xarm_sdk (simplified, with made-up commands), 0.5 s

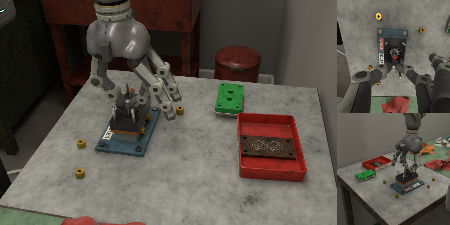R 504 7 96, 2 2 -100, 99 11 3, 6, tips 0 -16 175, 30 95 176, 0 14 178, -30 94 176. Base. Camera 780 -533 512, -26 75 -60, 95 31 -3
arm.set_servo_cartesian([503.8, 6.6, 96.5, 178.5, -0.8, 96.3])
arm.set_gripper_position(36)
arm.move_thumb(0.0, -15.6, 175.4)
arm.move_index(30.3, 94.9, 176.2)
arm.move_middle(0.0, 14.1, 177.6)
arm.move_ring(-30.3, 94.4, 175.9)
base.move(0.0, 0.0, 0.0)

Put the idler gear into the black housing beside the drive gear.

arm.set_servo_cartesian([504.2, 6.9, 86.4, 178.5, -0.9, 96.3])
arm.set_gripper_position(0)
arm.move_thumb(0.0, -4.3, 170.8)
arm.move_index(30.3, 94.9, 176.1)
arm.move_middle(0.0, -1.7, 170.9)
arm.move_ring(-30.3, 95.3, 176.3)
base.move(0.1, 0.0, 0.0)
